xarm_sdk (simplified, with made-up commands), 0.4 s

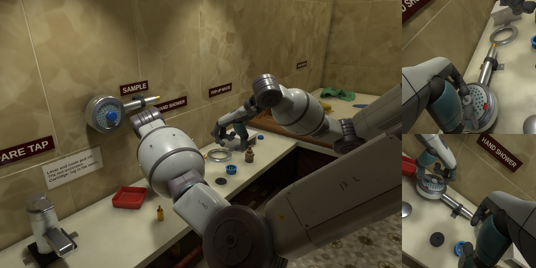R 666 -5 920, 0 0 -100, 100 0 0, 25, tips 24 26 134, 25 88 135, 9 55 92. L 825 168 855, -1 1 -100, -60 80 1, 12, tips 24 -34 134, 26 -78 135, 9 -55 81. Camera 226 749 1348, 55 -73 -39, -80 -60 -2
right.set_servo_cartesian([665.5, -5.1, 920.0, 179.8, 0.3, 89.9])
right.set_gripper_position(177)
right.move_thumb(23.9, 26.2, 134.0)
right.move_index(25.0, 88.1, 134.6)
right.move_middle(8.7, 54.6, 92.4)
left.set_servo_cartesian([824.5, 167.8, 854.9, 179.4, -0.1, -143.4])
left.set_gripper_position(89)
left.move_thumb(24.4, -33.8, 134.0)
left.move_index(26.3, -78.0, 135.4)
left.move_middle(8.7, -55.3, 80.9)

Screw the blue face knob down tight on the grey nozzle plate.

right.set_servo_cartesian([724.8, -74.2, 965.9, 179.6, -0.1, 90.7])
right.set_gripper_position(165)
right.move_thumb(23.9, 27.9, 133.6)
right.move_index(25.0, 89.1, 135.5)
right.move_middle(8.7, 54.6, 92.6)
left.set_servo_cartesian([807.4, 167.7, 877.3, 179.4, -0.1, -140.6])
left.set_gripper_position(116)
left.move_thumb(24.5, -32.8, 133.6)
left.move_index(25.8, -83.7, 134.9)
left.move_middle(8.7, -54.5, 91.9)
